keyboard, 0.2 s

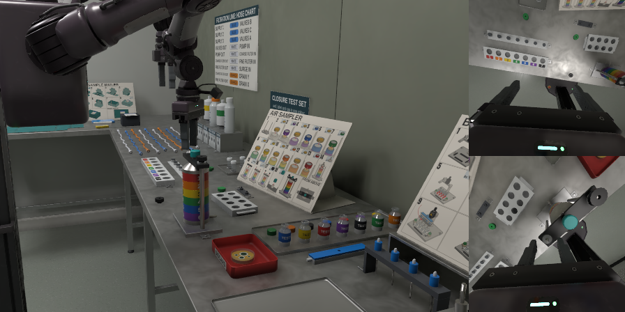R -124 234 1152, 0 100 0, -33 0 -94, 41. L -232 88 1462, 0 100 0, 43 0 -90, 110. Base. Camera 454, 0 23 97, 100 -1 0

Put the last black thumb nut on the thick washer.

R> a14 r9 w15 q5 z4
